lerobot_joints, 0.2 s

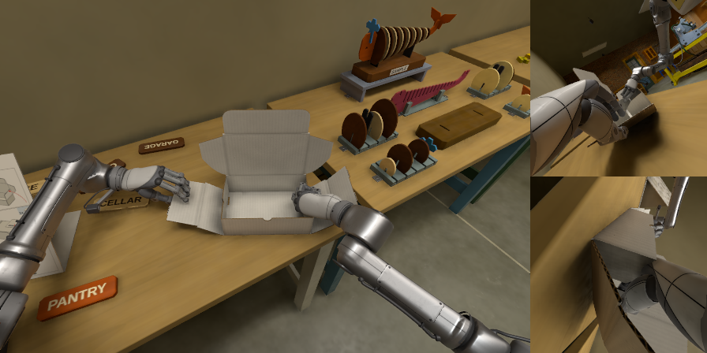R joints 10 34 -41 113 6 -26 -48, 622 -122 52, 92 -1 -38, 2 100 2, 0, tips 18 43 122, 20 56 123, 7 48 68, -11 46 61. L joints 23 39 -8 83 119 -83 -77, 579 230 69, 1 -67 -74, 0 74 -67, 19, tips 16 -33 134, 25 -68 135, 7 -68 135, -12 -69 131. Torso joints 777. Base. Head 0 47. Camera 133 1 636, 68 0 -73, -1 -100 0
{"right_j1.pos": 10.5, "right_j2.pos": 33.6, "right_j3.pos": -41.2, "right_j4.pos": 113.2, "right_j5.pos": 6.4, "right_j6.pos": -25.7, "right_j7.pos": -48.5, "right_grip.pos": 0, "right_thumb_x.pos": 18.3, "right_thumb_y.pos": 42.7, "right_thumb_z.pos": 122.4, "right_index_x.pos": 19.6, "right_index_y.pos": 55.8, "right_index_z.pos": 123.4, "right_middle_x.pos": 7.3, "right_middle_y.pos": 48.4, "right_middle_z.pos": 67.9, "right_ring_x.pos": -11.1, "right_ring_y.pos": 46.3, "right_ring_z.pos": 60.5, "left_j1.pos": 23.5, "left_j2.pos": 38.9, "left_j3.pos": -7.8, "left_j4.pos": 83.0, "left_j5.pos": 118.5, "left_j6.pos": -83.5, "left_j7.pos": -76.6, "left_grip.pos": 18, "left_thumb_x.pos": 15.7, "left_thumb_y.pos": -33.3, "left_thumb_z.pos": 134.1, "left_index_x.pos": 25.2, "left_index_y.pos": -68.3, "left_index_z.pos": 135.1, "left_middle_x.pos": 6.5, "left_middle_y.pos": -68.4, "left_middle_z.pos": 134.9, "left_ring_x.pos": -11.6, "left_ring_y.pos": -68.9, "left_ring_z.pos": 131.1, "t1.pos": 777.3, "forward.pos": 0.0, "left.pos": 0.0, "turn_left.pos": 0.0, "pan.pos": -0.3, "tilt.pos": 46.9}

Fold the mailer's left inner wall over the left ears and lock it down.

{"right_j1.pos": 9.3, "right_j2.pos": 32.5, "right_j3.pos": -40.7, "right_j4.pos": 111.8, "right_j5.pos": 4.6, "right_j6.pos": -23.4, "right_j7.pos": -49.8, "right_grip.pos": 0, "right_thumb_x.pos": 22.4, "right_thumb_y.pos": 70.0, "right_thumb_z.pos": 107.1, "right_index_x.pos": 25.6, "right_index_y.pos": 32.2, "right_index_z.pos": 104.8, "right_middle_x.pos": 7.3, "right_middle_y.pos": 48.5, "right_middle_z.pos": 68.0, "right_ring_x.pos": -11.0, "right_ring_y.pos": 45.8, "right_ring_z.pos": 60.5, "left_j1.pos": 23.6, "left_j2.pos": 38.4, "left_j3.pos": -7.3, "left_j4.pos": 84.4, "left_j5.pos": 119.5, "left_j6.pos": -82.8, "left_j7.pos": -75.1, "left_grip.pos": 12, "left_thumb_x.pos": 16.7, "left_thumb_y.pos": -37.1, "left_thumb_z.pos": 134.1, "left_index_x.pos": 25.2, "left_index_y.pos": -64.4, "left_index_z.pos": 135.1, "left_middle_x.pos": 6.5, "left_middle_y.pos": -64.6, "left_middle_z.pos": 134.9, "left_ring_x.pos": -11.6, "left_ring_y.pos": -65.0, "left_ring_z.pos": 131.1, "t1.pos": 776.8, "forward.pos": 0.0, "left.pos": 0.0, "turn_left.pos": 0.0, "pan.pos": -0.2, "tilt.pos": 46.9}
